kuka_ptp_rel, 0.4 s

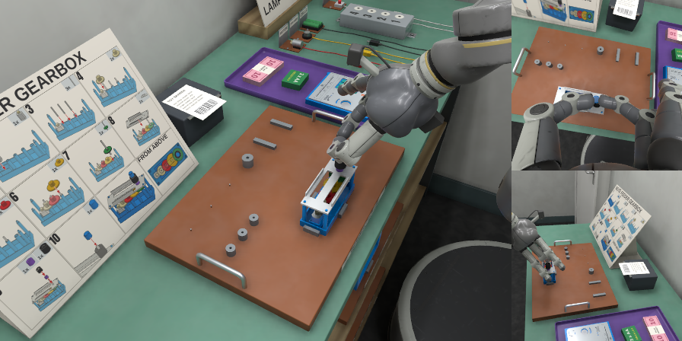R joints -112 -8 -44 126 -64 53 155, 376 375 145, 58 17 -80, 33 -94 4, 5, tips 0 -16 158, 30 110 168, 0 13 160, -30 112 168. Torso joints 575. Camera 82 857 624, 51 -50 -70, -73 -68 -5

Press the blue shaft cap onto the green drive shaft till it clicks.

PTP_REL {A1 0.13, A2 -0.07, A3 0.21, A4 0.57, A5 -0.34, A6 -0.31, A7 0.72}
GRIP(0.0)
